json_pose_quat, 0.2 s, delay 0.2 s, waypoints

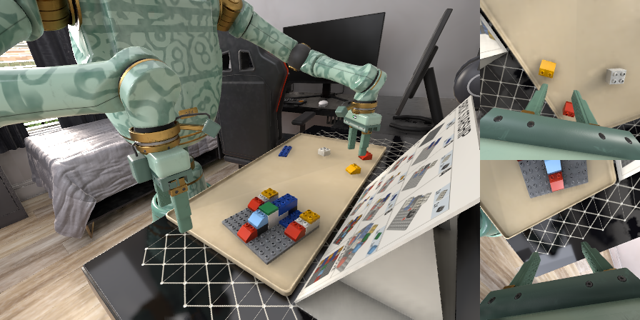R 401 -199 136, -1 0 -100, 99 -10 -1, 80. L 459 408 67, -1 -1 -100, -83 55 1, 47. Base. Camera 730 -321 372, -69 59 -42, 67 74 -7
{"right": {"position": [0.401, -0.199, 0.136], "rotation": [0.003, -0.742, -0.670, 0.005], "gripper": 0.080}, "left": {"position": [0.459, 0.408, 0.067], "rotation": [0.006, 0.472, -0.881, 0.000], "gripper": 0.047}, "base": [0.000, 0.000, 0.000]}

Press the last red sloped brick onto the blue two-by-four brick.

{"right": {"position": [0.401, -0.198, 0.135], "rotation": [0.000, -0.745, -0.667, 0.002]}, "left": {"position": [0.460, 0.452, 0.061], "rotation": [0.001, 0.447, -0.895, -0.001]}}
